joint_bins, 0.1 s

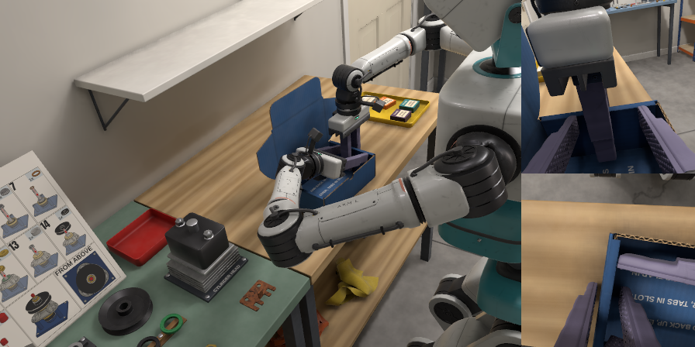R joints 91 32 -97 102 -90 83 -103, 443 -112 27, 0 0 -100, 11 99 0, 28. L joints 68 32 -88 91 -40 37 -79, 436 -97 69, -12 -93 -34, -99 12 0, 74. Torso joints 292. Base. Camera -83 849 761, 56 -61 -56, -79 -59 -15

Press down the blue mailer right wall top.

128 128 128 128 128 128 128 56 128 128 128 128 128 128 128 148 128 128 128 128
